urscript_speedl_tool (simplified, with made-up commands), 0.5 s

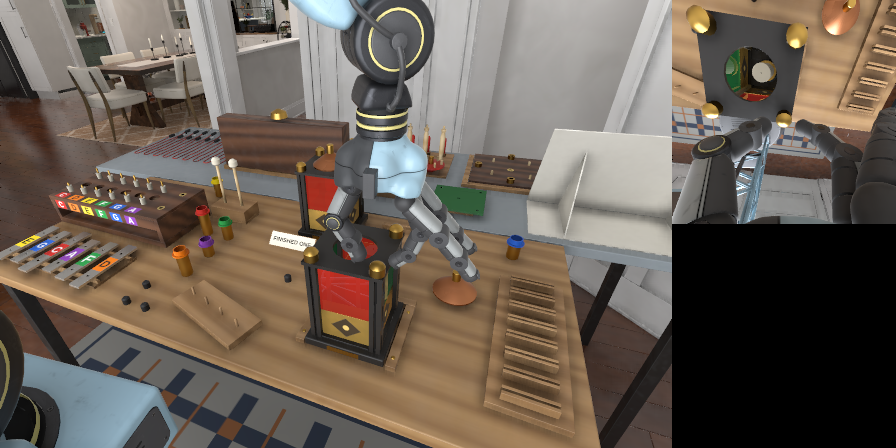R 47 312 423, 0 100 1, 95 1 -30, 32, tips 0 -29 176, 30 122 159, 0 26 178, -30 125 157. Base. Camera 541, -2 53 85, 100 4 0

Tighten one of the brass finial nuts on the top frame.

speedl(in_tool([0.000, -0.001, 0.029, 0.00, 0.00, 0.00]), a=5)
rq_move(202)
set_thumb([0.000, 0.000, 0.000])
set_index([0.000, 0.000, 0.000])
set_middle([0.000, 0.000, 0.000])
set_ring([0.000, 0.000, 0.000])
set_base([0.000, 0.000, 0.000])
